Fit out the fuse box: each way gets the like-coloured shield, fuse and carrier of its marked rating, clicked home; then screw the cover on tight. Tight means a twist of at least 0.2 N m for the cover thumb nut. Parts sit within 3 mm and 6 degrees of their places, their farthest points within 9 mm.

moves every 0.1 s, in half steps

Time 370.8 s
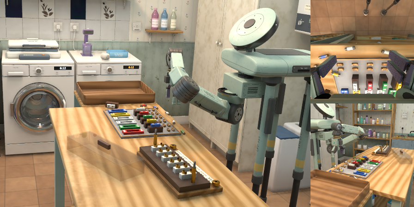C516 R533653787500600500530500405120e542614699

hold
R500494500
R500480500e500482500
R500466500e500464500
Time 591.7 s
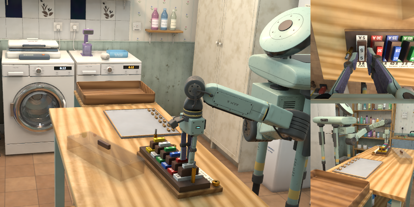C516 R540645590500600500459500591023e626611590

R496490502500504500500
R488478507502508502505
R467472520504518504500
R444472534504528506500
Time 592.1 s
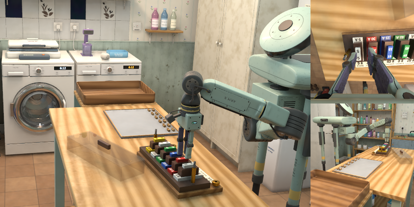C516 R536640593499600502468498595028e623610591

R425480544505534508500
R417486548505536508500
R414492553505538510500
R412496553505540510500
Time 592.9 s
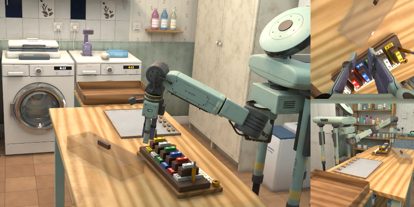C516 R501637614490599511522491597028e591612595

R414500553503536514500
R416500550503536514500
R414502553501538514500
R412504553501538514500
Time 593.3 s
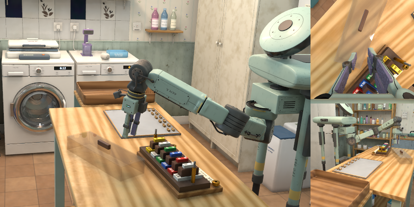C516 R483637624485597517547492588028e576614601

R414508551501536514500
R417512548501536516500
R425520546499534516500
R437528539499528514500
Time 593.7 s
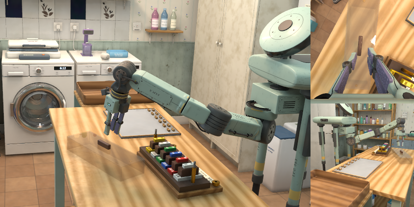C516 R467640634480596521568498573028e562617610

R460532523499518510500
R482530507500510506500
R498516500
R502506500
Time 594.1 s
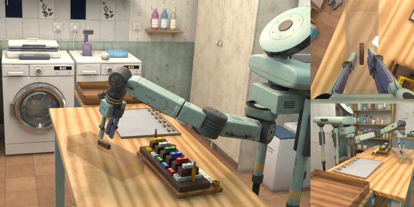C516 R463645636479595523573500569028e559621612

hold
hold
R498518498
R496534496
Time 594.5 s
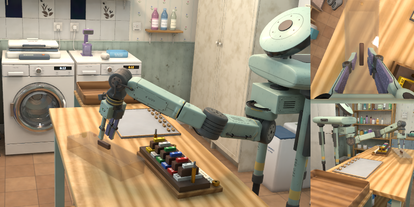C516 R463648636478595523573500569028e560621611

R496544496498500498500
R498536498
R500522502
hold
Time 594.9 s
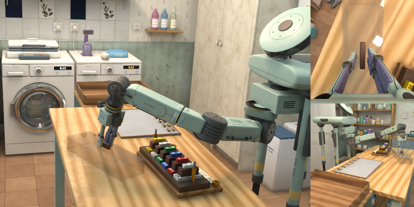C516 R463654636479595522573500569028e560625610

hold
R500500500500500500479
R500500500
hold
hold
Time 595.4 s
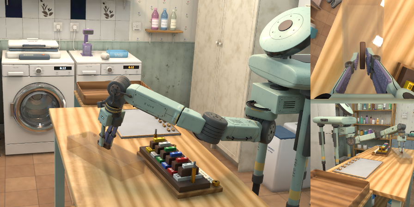C516 R463654636479595522573500569015e560625610

hold
hold
hold
hold
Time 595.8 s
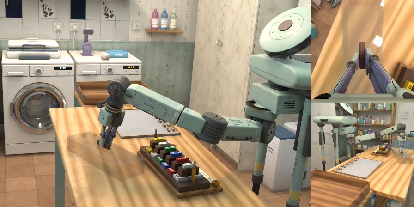C516 R463654636479595522573500569014e560625610

R500496500
R500484500
R502466500500502500500
R512436497500506500500
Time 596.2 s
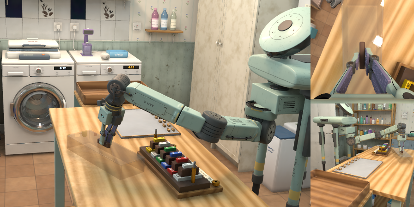C516 R463651636479595522573500568014e560623611

R525410492500510500500
R547400486500512502500
R567404481500512500500
R584424474500512500500
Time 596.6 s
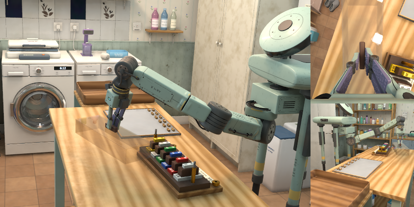C516 R472633633481595523578500562014e564615610

R596438471500514500500
R608452468500514500500
R612460468502514498500
R614470467502514498500
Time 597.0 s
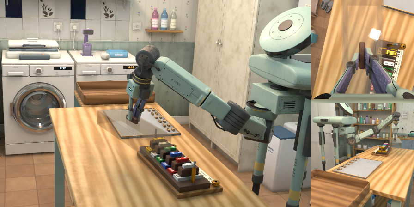C516 R492622628483595525584501555014e578612601

R614476465502514498500e593492459
R616480465500514498500e598490465
R612482468500514500500e594498469
R606490470502514500500e601492476
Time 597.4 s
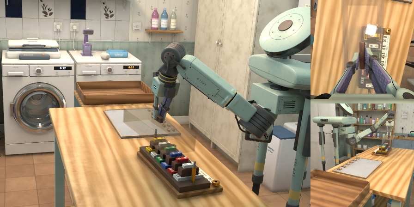C516 R515618621485595526589501546014e598611593

R592502473502510498500e589496483
R563516481502506498500e563506487
R529524490500504498500
R506518498
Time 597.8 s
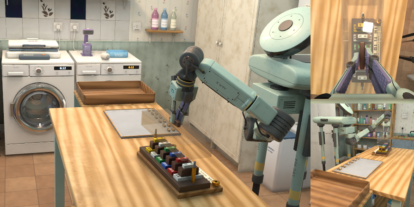C516 R529621617487595528591500541014e611612590

R500508500
hold
hold
R500510502
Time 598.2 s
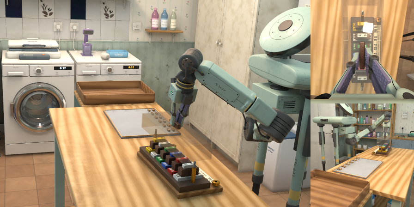C516 R528622617488595527591500541014e611612590

R500528502
R502550502e528510494
R502564500e534510493
R502560500e528512494
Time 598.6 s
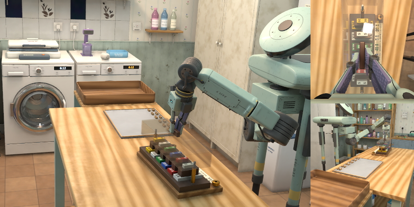C516 R529631618488595527591500541014e615615589

R500544500
R500520500
hold
hold
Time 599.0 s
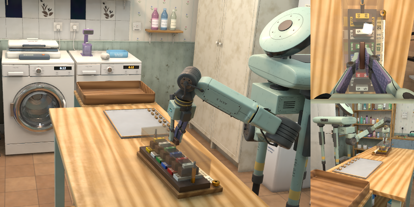C516 R529637618488595528591500541014e617617588

hold
R500498500
R500502500
R500508498
R500510498
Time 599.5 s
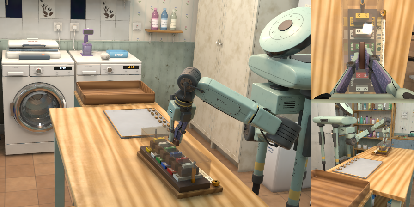C516 R529638618488595528591500541014e617617588

R500498500
hold
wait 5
R500500500
R500502500
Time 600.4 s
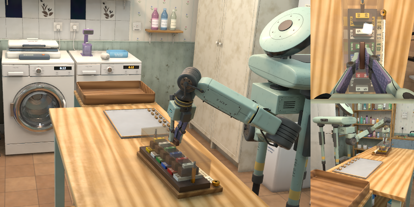C516 R529638617488595528591500541014e617617588

R500504500
R500506500
hold
hold
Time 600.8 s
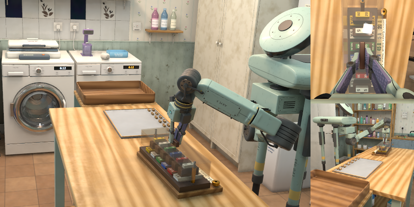C516 R529639617488595527591500541014e617618588

R500498500
R500502500
R500504500
R500506502
R500504502
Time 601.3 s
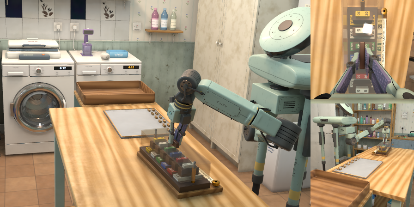C516 R529640617488595528591500541014e617619588

R500506502
R500506500
R500506500
R500504500
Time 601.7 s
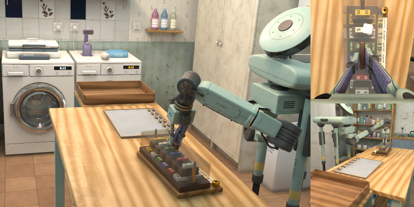C516 R529642617488595528591500541014e618619587

R500504502
R500504502
R500504502
R500504500
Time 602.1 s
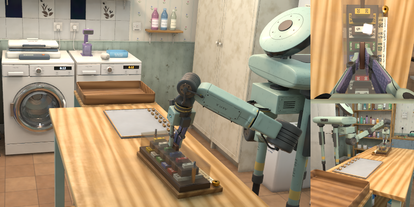C516 R529643617488595528591500541014e618620587

R500504500
R500504500
R498506500
hold
R498504500
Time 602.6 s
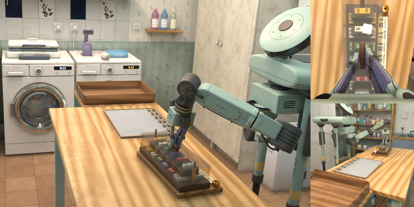C516 R529643617488595527591500541014e618620587

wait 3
R498504502
R500504502
hold
R502504500
R500504498
hold
hold
R498504498
R496504496
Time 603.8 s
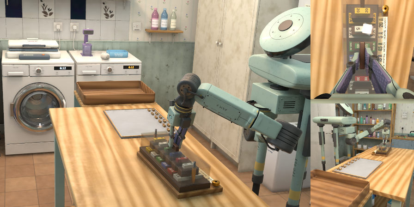C516 R529643617488595527591500541014e618621587

R496504498
hold
R498504502
R498504504
R498504506
hold
R502504506
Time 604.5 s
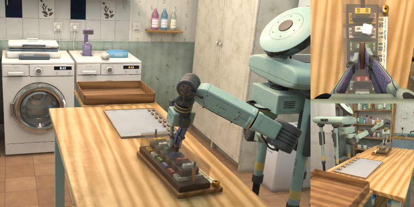C516 R528643617488595528591500541014e618620587

R503504508
R505504510
R503504508
R502504506
R502504504
R502504502502502500500
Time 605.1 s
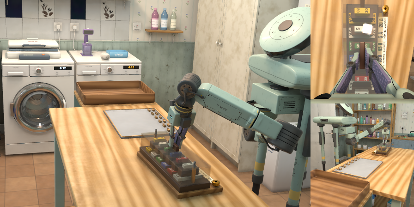C516 R529643617488595527591500541014e618621587

R500504498
hold
R498504496
R498504496502498500500
hold
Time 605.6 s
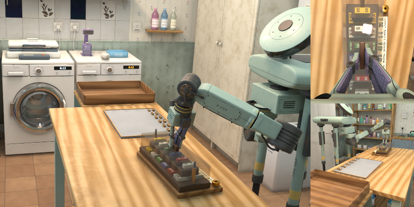C516 R529643617488595528591500541014e618621587

R500504498500496500500
R502504498
hold
R500504498
R500504496
R498504494
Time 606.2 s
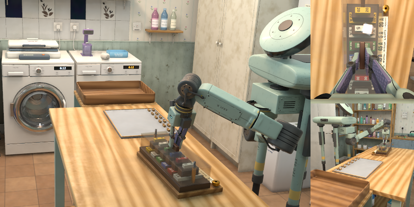C516 R529643617487595527591500541014e618621587

hold
R496504496
R494504496
R492504497
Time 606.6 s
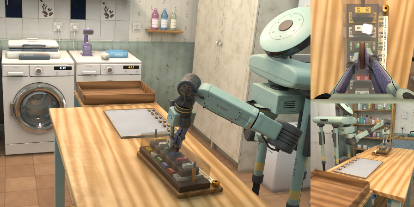C516 R529643617488595528591500541014e618621587

R490504497
hold
R490506499
R494506500500498500500
R498506502500500500500
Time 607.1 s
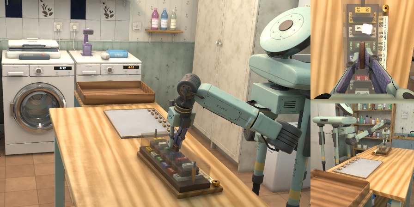C516 R529643617488595528591500541014e618621587

R500506502500502500500
R502504502500506500500
R504500502
R504498500
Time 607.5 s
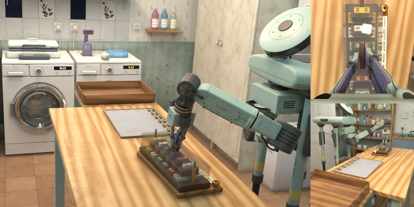C516 R529643617488595528592500540014e618621587

R502500500500498502500
R502502500500494502500
R500502500500490500500
R498504500
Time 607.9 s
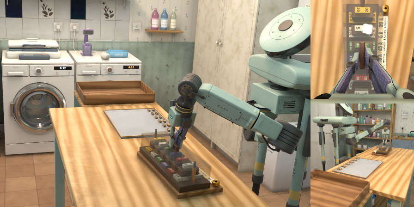C516 R529643617487595527591500542014e619621587

R496504502
R498504504
R498504506
R498504506
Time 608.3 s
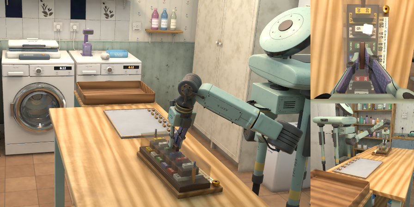C516 R529643617487595527591501542014e619621587

R498504506
R500504506
R503504508
hold
R505504510
R505504510500496500500
R502504504500500500500
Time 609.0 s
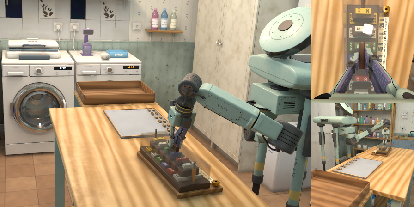C516 R529643617486595527591501542014e619621587

R502504502500504500500
R500502500500506500500
R498500498500508500500
R498498496500506500500
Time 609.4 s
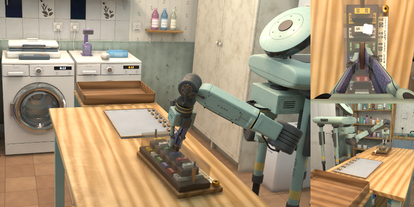C516 R529643617487595528592501540014e618621587

R498496496500500500500
R498498496
R500500500
R500504500
